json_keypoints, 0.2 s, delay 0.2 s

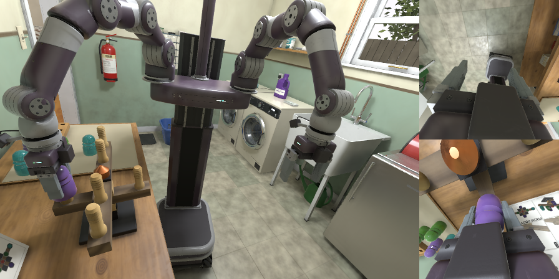R 471 -402 958, -2 7 -100, 100 10 -1, 56. L 515 251 1039, 0 0 -100, 0 -100 0, 94. Base. Camera 915 -133 1351, -87 21 -45, 16 98 15
{"right": {"points": [473.3, -410.5, 1077.4, 433.7, -405.5, 958.1, 509.1, -398.1, 957.4]}, "left": {"points": [515.1, 250.7, 1158.6, 514.8, 193.7, 1038.6, 514.8, 307.7, 1038.6]}, "base": [0.0, 0.0, 0.000]}

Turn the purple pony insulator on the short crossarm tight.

{"right": {"points": [473.2, -410.1, 1077.2, 439.3, -398.0, 958.1, 504.6, -404.5, 956.9]}, "left": {"points": [514.9, 250.6, 1158.7, 514.7, 193.7, 1038.6, 514.7, 307.7, 1038.7]}, "base": [0.0, 0.0, 0.001]}
